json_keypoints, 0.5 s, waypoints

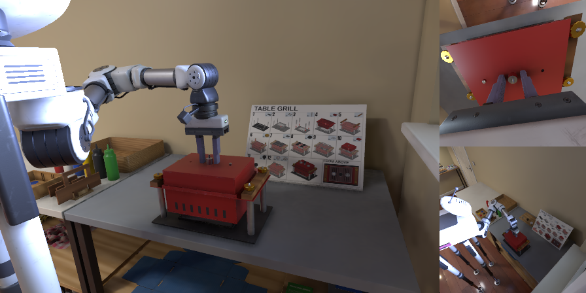R 565 -124 180, 1 0 -100, -31 95 0, 32. Base. Camera 34 -621 423, 73 63 -28, 64 -77 -6
{"arm": {"points": [564.6, -123.4, 300.3, 573.4, -148.7, 180.4, 557.4, -98.8, 180.1]}, "base": [0.0, 0.0, 0.000]}

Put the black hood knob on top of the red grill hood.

{"arm": {"points": [585.4, -105.4, 331.1, 594.7, -130.4, 211.2, 577.6, -80.9, 211.0]}}
